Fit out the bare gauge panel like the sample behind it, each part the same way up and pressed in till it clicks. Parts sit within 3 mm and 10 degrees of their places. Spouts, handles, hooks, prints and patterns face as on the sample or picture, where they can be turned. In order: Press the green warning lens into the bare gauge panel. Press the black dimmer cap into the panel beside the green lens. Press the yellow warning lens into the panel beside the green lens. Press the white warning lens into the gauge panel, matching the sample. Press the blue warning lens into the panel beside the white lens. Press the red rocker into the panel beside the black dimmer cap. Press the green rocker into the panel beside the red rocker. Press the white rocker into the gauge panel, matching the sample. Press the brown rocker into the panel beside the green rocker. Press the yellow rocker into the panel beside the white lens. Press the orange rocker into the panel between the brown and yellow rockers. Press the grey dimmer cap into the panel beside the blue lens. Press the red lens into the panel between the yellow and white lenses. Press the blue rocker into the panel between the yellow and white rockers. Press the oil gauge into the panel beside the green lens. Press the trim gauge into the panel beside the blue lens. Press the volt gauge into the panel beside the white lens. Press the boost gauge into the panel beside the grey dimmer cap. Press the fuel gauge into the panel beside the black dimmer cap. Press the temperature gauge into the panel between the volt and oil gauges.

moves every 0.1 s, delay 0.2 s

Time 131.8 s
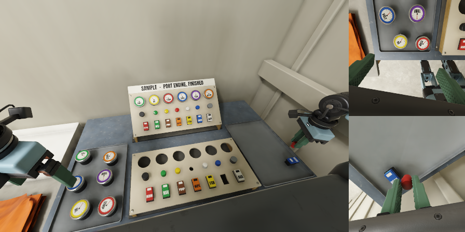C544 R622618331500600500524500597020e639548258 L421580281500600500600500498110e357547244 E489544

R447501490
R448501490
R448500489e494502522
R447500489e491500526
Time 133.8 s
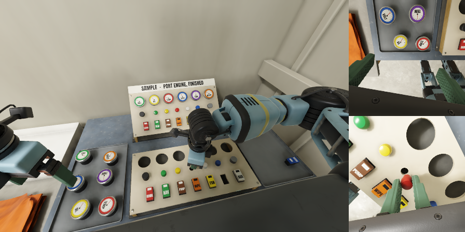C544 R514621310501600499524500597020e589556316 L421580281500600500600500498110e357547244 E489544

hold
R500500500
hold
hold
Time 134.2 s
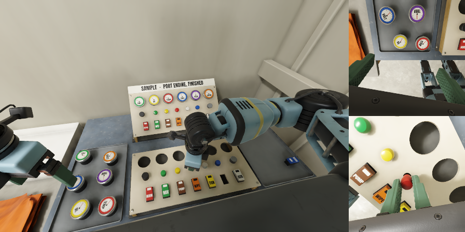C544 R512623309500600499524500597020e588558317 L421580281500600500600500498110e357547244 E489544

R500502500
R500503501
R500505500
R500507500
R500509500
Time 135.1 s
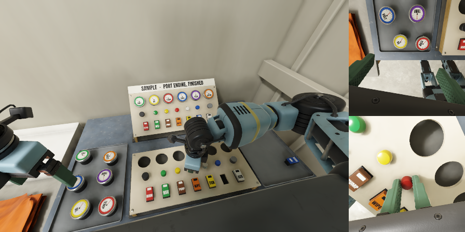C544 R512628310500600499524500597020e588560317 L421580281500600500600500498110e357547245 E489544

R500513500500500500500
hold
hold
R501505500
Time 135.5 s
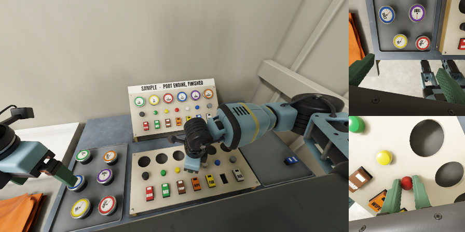C544 R512629310500600500524500597020e588561317 L421581281500600500600500498110e357548245 E489544

R501500500
R501499500
hold
hold
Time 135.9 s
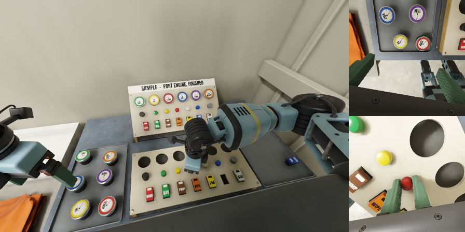C544 R513628309500600500524500597020e588561316 L421580281500600500600500498110e357547244 E489544

hold
R500500500
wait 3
R500500500500500500511
hold
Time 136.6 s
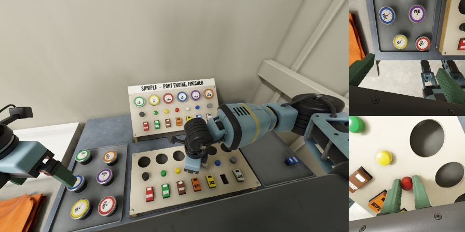C544 R512628310500600500524500597020e588561316 L421580281500600500600500498110e357547244 E489544

hold
hold
hold
R501492500
R502482500
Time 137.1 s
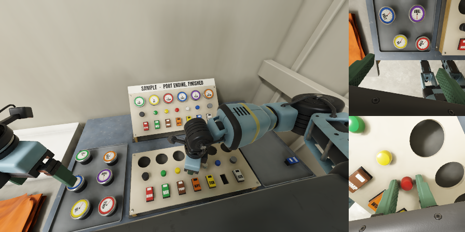C544 R512628310500600500524500597031e588561316 L421580281500600500600500498110e357547244 E489544

R512475502
R524474504500500500529
R537481507
R546490508
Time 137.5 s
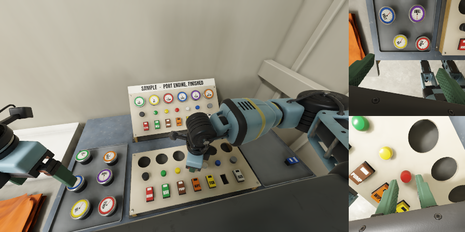C544 R515622310500600500524500597031e591557316 L421580281500600500600500498110e357547244 E489544

R549497510
R549499511
R549500510
R550501508e535493463
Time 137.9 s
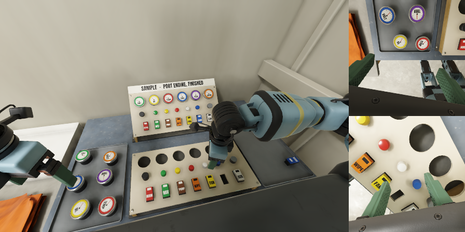C544 R533616314500600500524500597060e609553305 L421580281500600500600500498110e357547244 E489544

R550501507
R550500507
R550500508
R550500509
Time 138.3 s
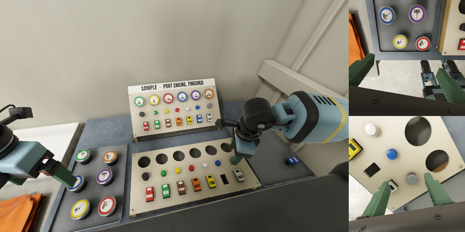C544 R555616317500600500524500597060e626551288 L421580281500600500600500498110e357547244 E489544

R550500509
R550500509
R550500509
R550500509500500499500
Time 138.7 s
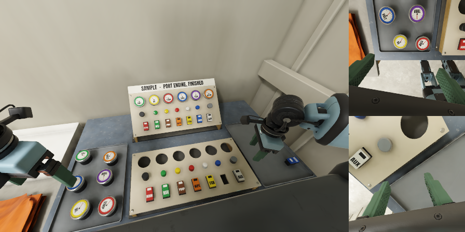C544 R577616321500600500524500597060e635549272 L421580281500600500600500498110e357547244 E489544

R549500508
R547500508
R540500507
R532500505
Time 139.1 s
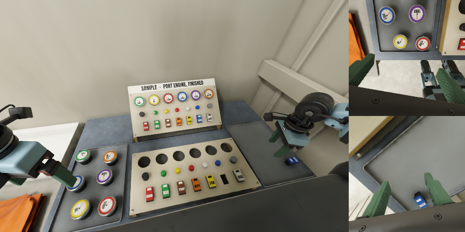C544 R599616325500600500524500597060e639548260 L421580281500600500600500498110e357547244 E489544

R522500504
R513500503
R506500502
hold
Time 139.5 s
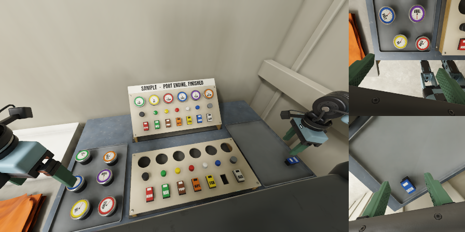C544 R613616327500600500524500597060e640547256 L421580281500600500600500498110e357547244 E489544

R500500500
hold
hold
B493499500
B481498501
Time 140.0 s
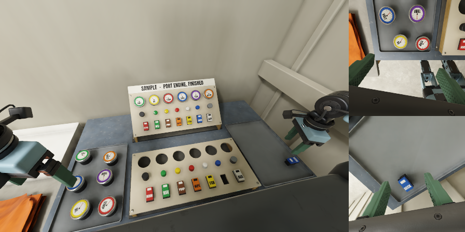C544 R615616327500600500524500597060e640547256 L421580281500600500600500498110e357547244 E489544

B473497501
B476497501
hold
hold
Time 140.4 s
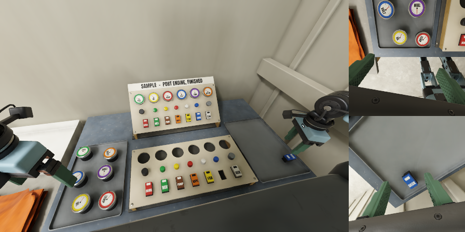C544 R615616327500600500524500597060e640547255 L421580281500600500600500498110e357547244 E489544

hold
hold
hold
hold
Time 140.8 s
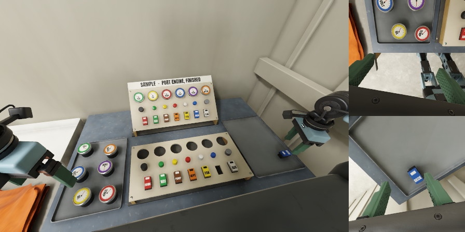C544 R615616327500600500524500597060e640547255 L421580281500600500600500498110e357547243 E489544

hold
hold
hold
hold
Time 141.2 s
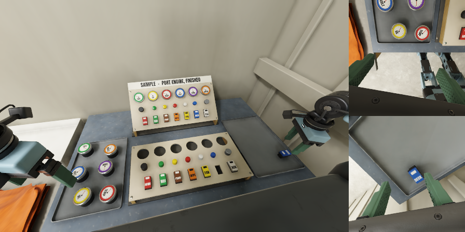C544 R615616328500600500524500597060e640547256 L421580281500600500600500498110e357547245 E489544

R509498502500495500475
R517500505500490500500
R518514505500485500500
R515528504500481500500
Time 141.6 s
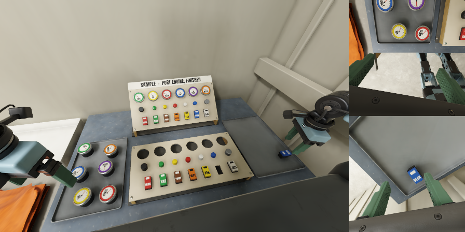C544 R616616328500600500521500598059e640547256 L421580281500600500600500498110e357547245 E489544

R510531502500481500500
R505527501500484500500
R501518500500489500500
R500510500500493499500
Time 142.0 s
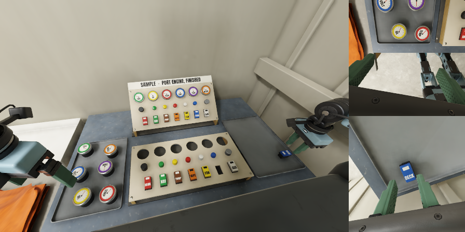C544 R623625330500600500495500600035e639548258 L421580281500600500600500498110e357547244 E489544

R500504500
R500502500500499500500
hold
hold
